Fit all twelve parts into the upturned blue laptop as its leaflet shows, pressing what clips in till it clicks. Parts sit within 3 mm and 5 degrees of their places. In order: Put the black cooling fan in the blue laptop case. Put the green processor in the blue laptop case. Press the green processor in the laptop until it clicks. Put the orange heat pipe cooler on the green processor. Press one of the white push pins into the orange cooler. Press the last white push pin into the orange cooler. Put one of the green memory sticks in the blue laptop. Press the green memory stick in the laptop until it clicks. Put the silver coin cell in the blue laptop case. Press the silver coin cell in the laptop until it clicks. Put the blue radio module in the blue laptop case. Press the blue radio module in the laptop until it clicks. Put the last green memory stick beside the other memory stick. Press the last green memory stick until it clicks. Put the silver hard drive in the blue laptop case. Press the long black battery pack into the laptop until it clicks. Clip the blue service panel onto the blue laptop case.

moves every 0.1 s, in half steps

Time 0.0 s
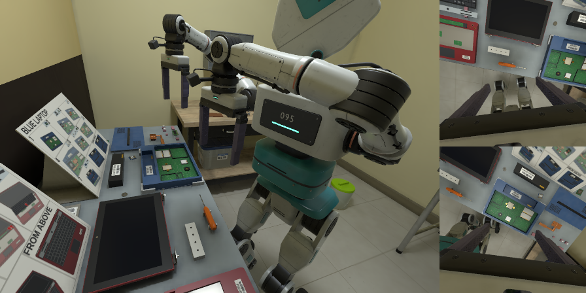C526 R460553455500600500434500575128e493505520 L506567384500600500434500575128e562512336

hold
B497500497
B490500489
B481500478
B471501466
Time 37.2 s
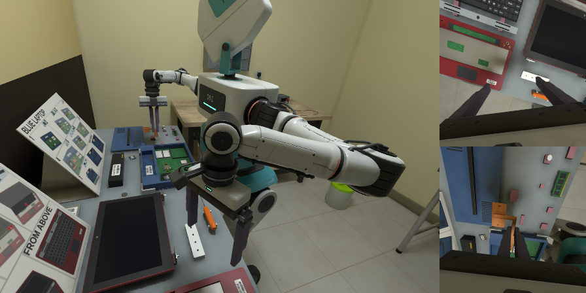C526 R426603493508598482593499537009e441546577 L507597335500600500426500567128e580545340

R502470396e410460419
R512476396e419460411
R524484397e428466407
R538492399e438472398
R551498406e450472401
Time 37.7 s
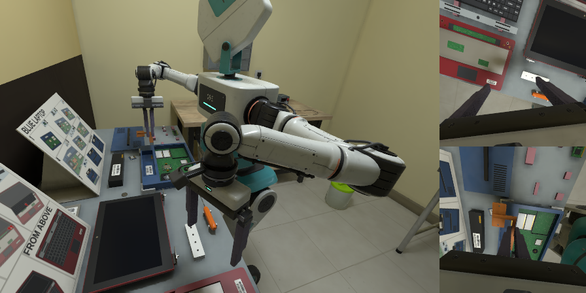C526 R431597464508598482593499537009e418536551 L507597335500600500426500567128e580545340

R563504414e460476399
R574510425e471476399
R582516432498500500500
R587524441
R589532450
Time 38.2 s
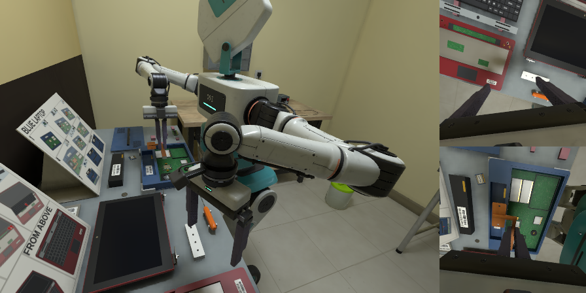C526 R451601443507598482593500536009e409530521 L507597335500600500426500567128e580545340

R583544463
R570552473
R546552484
R520542494
R504524499
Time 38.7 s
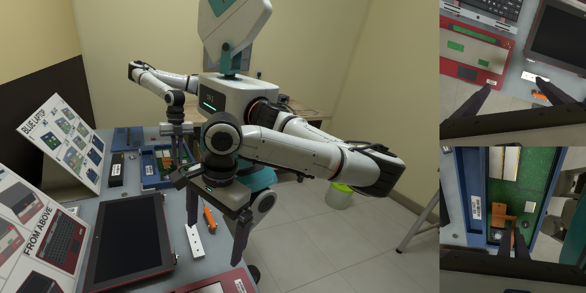C526 R467613436508598481593500537009e409534501 L507597335500600500426500567128e580545340

hold
R500500500
hold
R500502500
R500510500
R502516500
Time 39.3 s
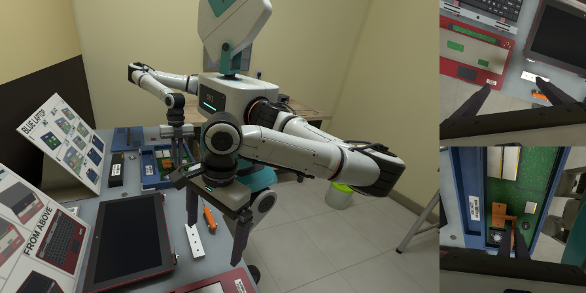C526 R467616436508598481593500537009e409536501 L507597335500600500426500567128e580545340

R502516500
R500512500
R500510500
R500508500
hold
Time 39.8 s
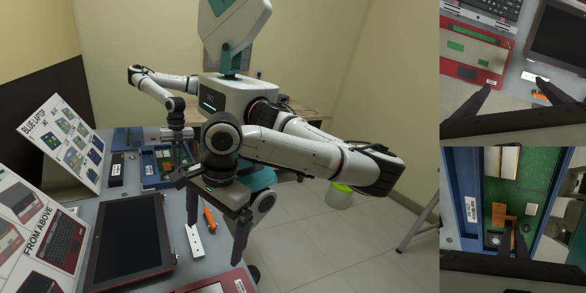C526 R467619436508598481593500537009e409538500 L507597335500600500426500567128e580545340

hold
R500502500500500500510
hold
hold
R500500500
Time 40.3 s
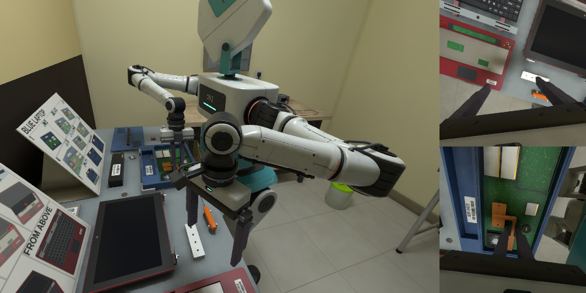C526 R467619436508598481593500537019e409538500 L507597335500600500426500567128e580545340

R500496500e500490502
R500486500
R497474504500500500508
R479470514
R458472529502500500500
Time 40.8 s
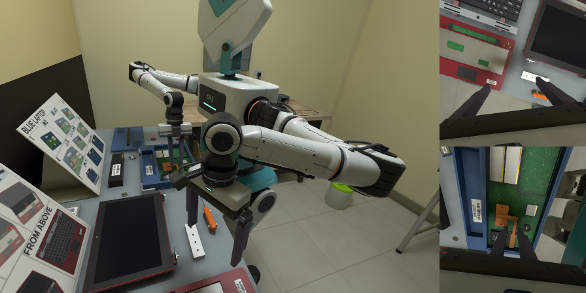C526 R464614439508598481593500537027e408535504 L507598335500600500426500567128e580545340

R438480547504500501500
R425490559506500503500
R424496569506500503500
R427496572506500501500e517502611
R428498576506500503500
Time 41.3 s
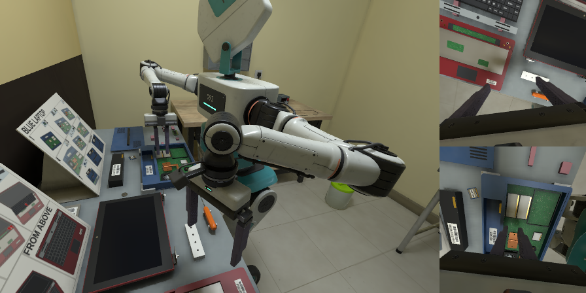C526 R444611457506599485593500537027e410535533 L507597335500600500426500567128e580545340

R432498579506500503500
R439498584506500503500
R443498587507500503500
R450500592507500503500
R453500595507500503500
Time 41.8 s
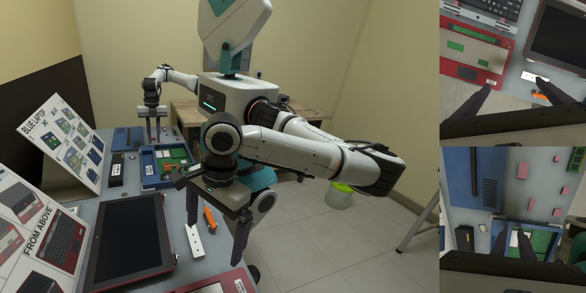C526 R429611481504599489593500537027e424541561 L507598335500600500426500567128e580545340

R461500596507500503500
R467500598508500502500
R472500601508500502500
R480500604507500503500
R486502605e594538551
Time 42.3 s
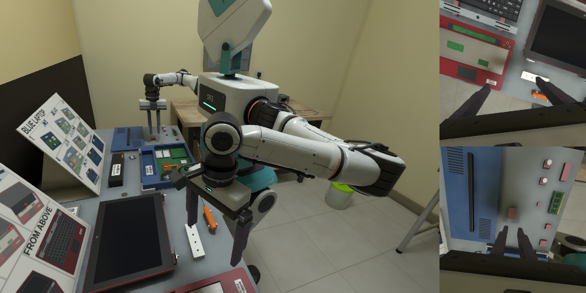C526 R422610509502600494593500537027e447548581 L507597335500600500426500567128e580545340

R492502604506500503500
R498502604507500503500
R502502604508502502500
R505502599508502502500
R509504589e577502511
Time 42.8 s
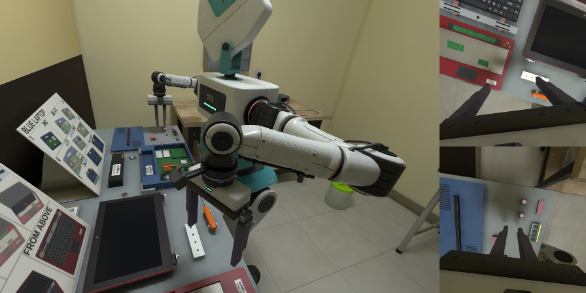C526 R423611537501600498593500537027e474557589 L507597335500600500426500567128e580545340

R509504571506500501500e562494508
R507506548e540490504
R503504525504500501500e520492502
Re504496501
hold
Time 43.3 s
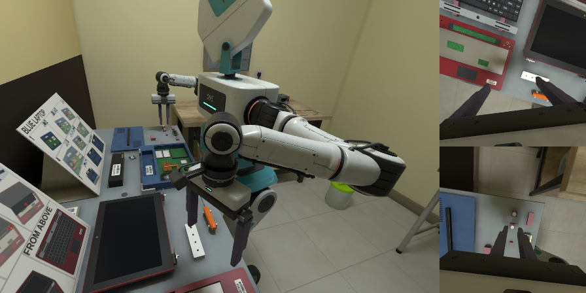C526 R424612546500600500593500537027e484556590 L507598335500600500426500567128e580545340

hold
R498518500
R498536500
R500536498
R500528498
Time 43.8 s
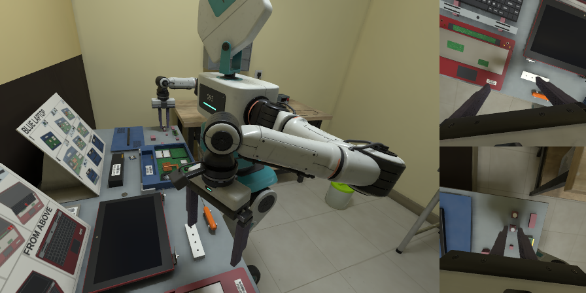C526 R424619546500600500593499537027e484555590 L507597335500600500426500567128e580545340

R500518500500500502500
R500510500
hold
hold
R500500500500500500473
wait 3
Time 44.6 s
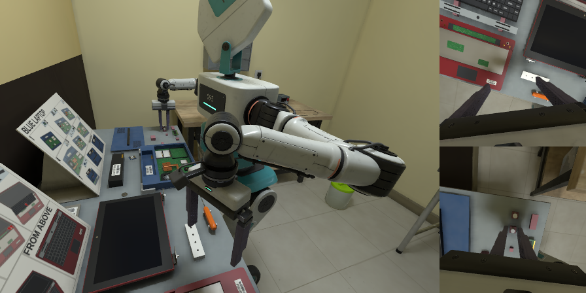C526 R424621546500600500593500537027e485554590 L507597335500600500426500567128e580545340

hold
hold
R500498500
R500488500
R499476496
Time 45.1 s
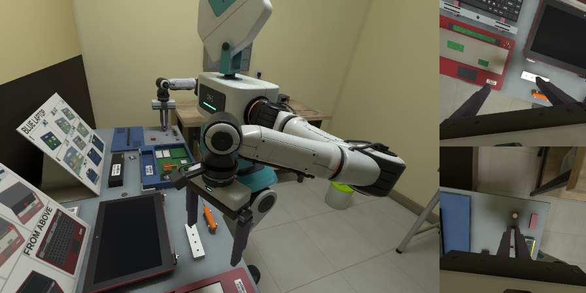C526 R424620546500600500593500537010e485554590 L507597335500600500426500567128e580545340

R490466468
R482460437e427496496
R479468417e403492487
R479478406e392486477
R484484401e392480469
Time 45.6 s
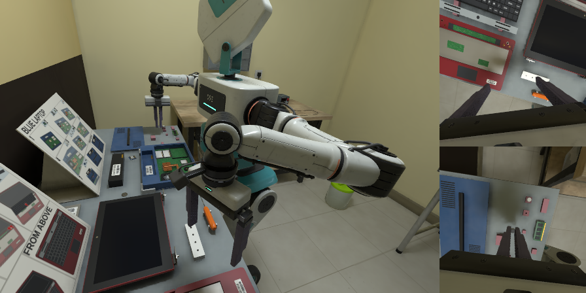C526 R420611528500600501593500537010e464552588 L507597335500600500426500567128e580545340

R489486400e395476462
R495490399
R499492398
R506492397
R513494399
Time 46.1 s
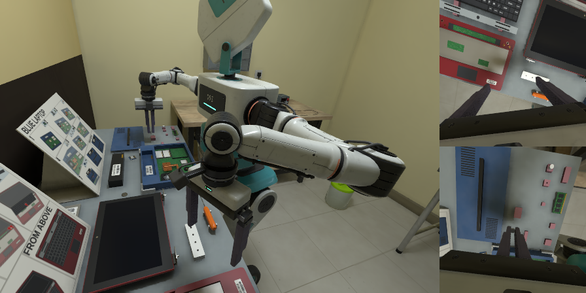C526 R418608500500600501593500537010e435545572 L507597335500600500426500567128e580545340

R519496400e424470420
R525496401e431470415
R533496404
R539500406
R544502409
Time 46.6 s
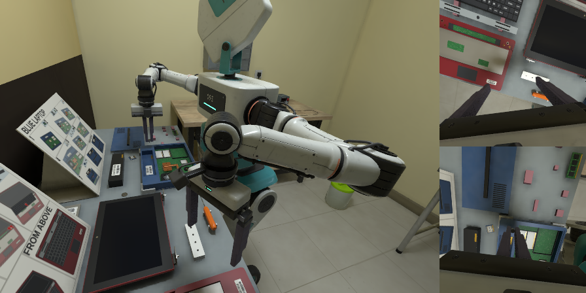C526 R426607473500600501593500537010e415539546 L507597335500600500426500567128e580545340

R550502412
R557502415e473486395
R562504420e484484393
R566506423
R569508426
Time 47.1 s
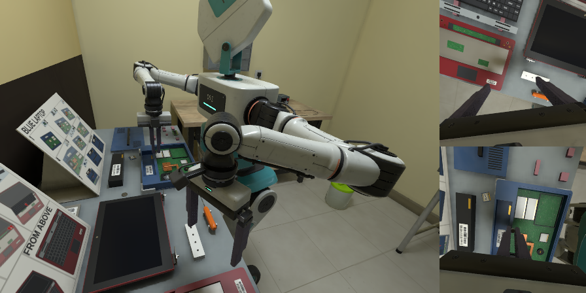C526 R442608449499600501593500537010e408535515 L507598335500600500426500567128e580545340

R568510434
R562514443
R544520462
R524524480
R510516492
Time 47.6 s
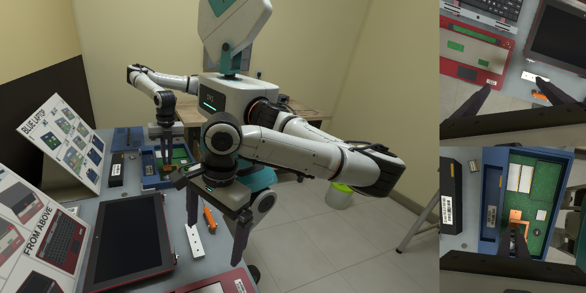C526 R456613436500600501593500537010e410537494 L507597335500600500426500567128e580545340

hold
hold
hold
R500508500
R500514500498500500500
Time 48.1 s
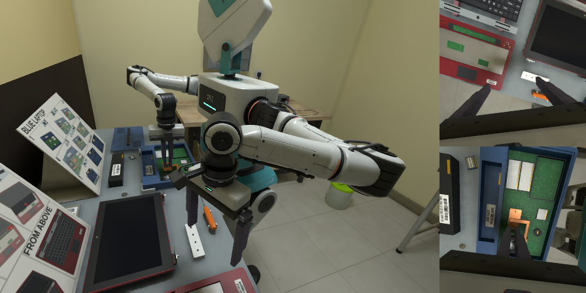C526 R456615435500600500593500537010e410538494 L507597335500600500426500567128e580545340

R500514500
R500512502
R500514500
R500516502
hold
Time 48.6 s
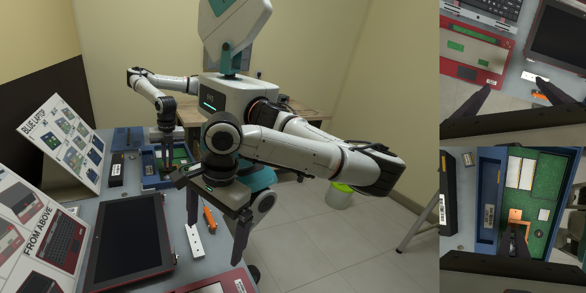C526 R456617435500600499593501537010e410540494 L507597335500600500426500567128e580545340

R500510502
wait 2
R500514502
R500518502
R500520502
R500516502
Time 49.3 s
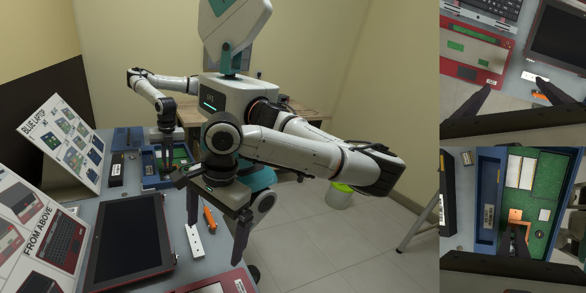C526 R456618435500600499593501537010e410540494 L507597335500600500426500567128e580545340

R500518502
R500516502
R500506502
R500496502
R500494502
hold
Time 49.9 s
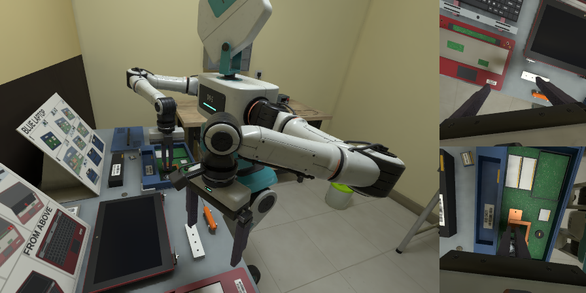C526 R456618435500600499593500537010e410540494 L507598335500600500426500567128e580545340

hold
hold
R500494500500500500510
R500494500500500500508
hold
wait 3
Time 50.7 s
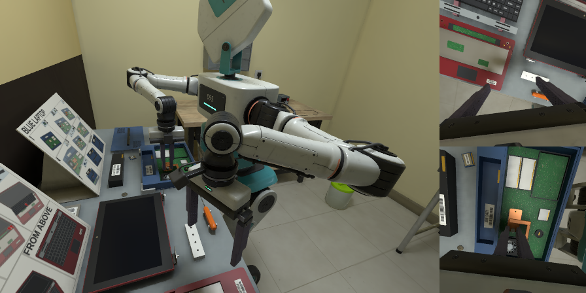C526 R456617435500600499593500537018e410540494 L507597335500600500426500567128e580545340

hold
R500492500e502486498
R497482504502500500508e499482506
R480476519
R458474537
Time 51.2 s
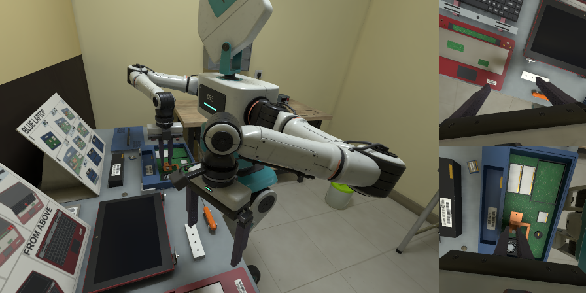C526 R453613438500600500593500537018e409537497 L507598335500600500426500567128e580545340

R440482558
R427492572
R426496579
R431496584
R436498588e521502622
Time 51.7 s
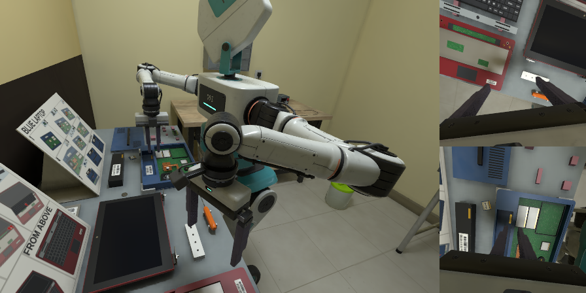C526 R434611460500600499593500537026e409538528 L507598335500600500426500567128e580545340

R438498590
R443498593
R451500596
R456500600
R460498600
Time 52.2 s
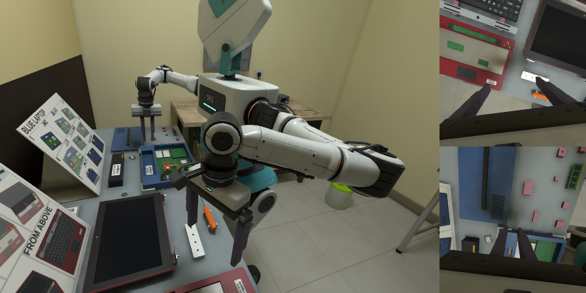C526 R420610487500600499593500537026e423542560 L507597335500600500426500567128e580545340

R468500604
R473500607
R482500606
R487502608
R491502608
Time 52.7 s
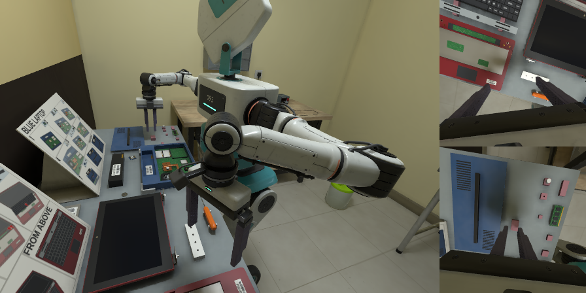C526 R415611517500600499593500537026e448549582 L507597335500600500426500567128e580545340

R497500609
R505500609e599524533
R510502608e594526522
R513504602e589522515
R517506593
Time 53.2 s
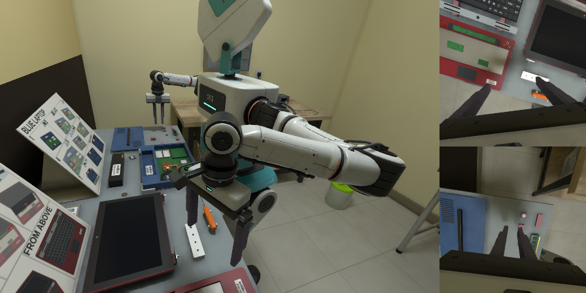C526 R418611546500600499593501537026e476555590 L507598335500600500426500567128e580545340

R517506572e562494506
R513504551e540482502
R505502527e522486502
hold
hold
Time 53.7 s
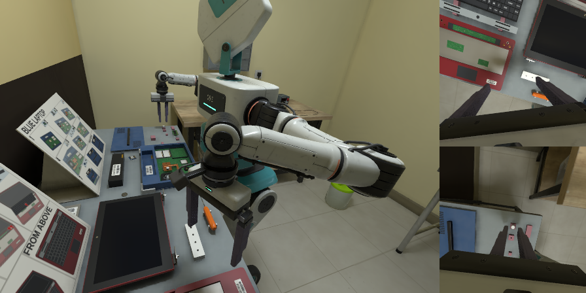C526 R420612556500600500593500537026e486553591 L507598335500600500426500567128e580545340

hold
R500518500
R502536500500500498500
R502538500
R500530498
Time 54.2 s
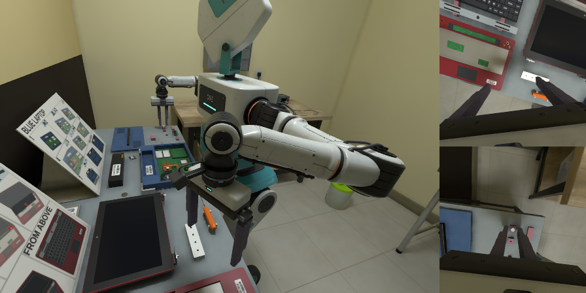C526 R420619556501600500593499537026e486552591 L507597335500600500426500567128e580545340

R500518498
R500508500
hold
hold
R500500500500500500473
hold
